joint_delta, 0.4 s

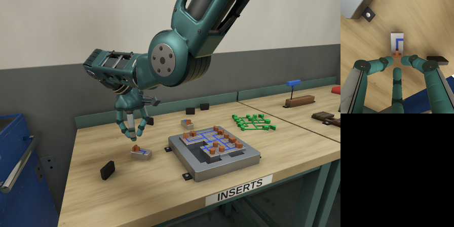R joints -35 29 63 -40 -100 -82, 485 199 84, 0 0 -100, -39 92 -1, 18, tips 0 -18 152, 15 9 153, -15 9 153. Torso joints 842. Base. Camera -92 223 366, 90 -24 -36, -27 -96 -5

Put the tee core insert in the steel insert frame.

R503505443505542531499t500500501i500500500m500500500
